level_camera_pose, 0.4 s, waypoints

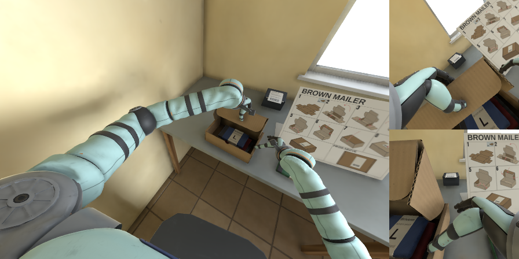R 300 531 370, -46 71 53, 78 3 63, 81, tips 23 -13 101, 18 89 104, 3 89 106. L 202 417 438, 20 98 -1, -59 12 -80, 35, tips 13 -16 104, 18 -64 105, 3 -64 105. Base. Head 21 44. Camera 607, -2 75 66, 100 3 0
R575633342454571553578503563081t500500500i500500500m500500500 L550604359520598499441512420035t500500500i500500500m500500500 B500500500 E500500

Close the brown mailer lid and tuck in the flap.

R575635343457572554578500562074t487507501 L549607357525597505442519421046t499508500i500496500m500498500 E501500
